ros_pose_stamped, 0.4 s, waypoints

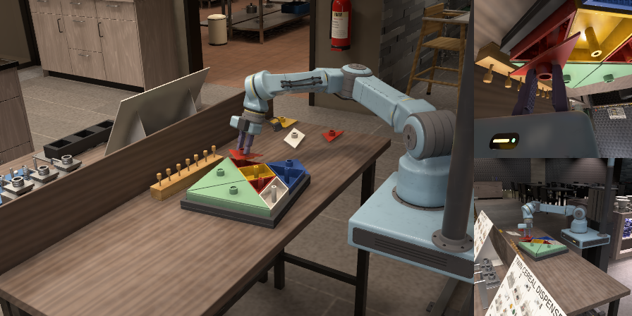R 575 83 894, 10 33 -94, -96 29 0, 22. Base. Camera -274 1289 1530, 54 -74 -41, -82 -57 -4
pose: {position: {x: 0.5745, y: 0.0832, z: 0.8945}, orientation: {x: -0.588, y: 0.790, z: 0.103, w: 0.140}}
gripper: {position: 0.0224}
base: {forward: 0.0000, left: 0.0000, turn_left: 0.000}

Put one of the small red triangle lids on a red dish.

pose: {position: {x: 0.5743, y: 0.0824, z: 0.8863}, orientation: {x: -0.591, y: 0.788, z: 0.104, w: 0.139}}
gripper: {position: 0.0004}
base: {forward: 0.0001, left: 0.0000, turn_left: 0.000}
